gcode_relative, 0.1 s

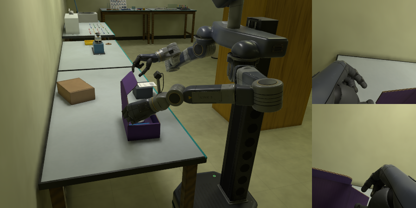R 476 -130 255, 55 33 -77, 83 -20 51, 14, tips 15 27 124, 15 68 125, 7 43 72, -10 40 64, -22 40 58. L 556 214 188, 20 -72 -67, -96 -27 0, 14, tips 15 -26 125, 16 -67 125, 6 -44 75, -10 -40 66, -21 -39 59. Base. Camera 670 1187 677, -20 -89 -41, -98 21 2

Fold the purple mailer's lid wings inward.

T1 G91 G1 X10.6 Y-14.4 Z-10.1 A4.3 B3.6 C0.7 S14.3
T1 M100 (thumb) -0.2 -0.9 -0.2
T1 M100 (ring) 0.0 0.0 1.1
T2 G91 G1 X0.0 Y0.0 Z0.0 A0.0 B0.0 C0.0 S13.7
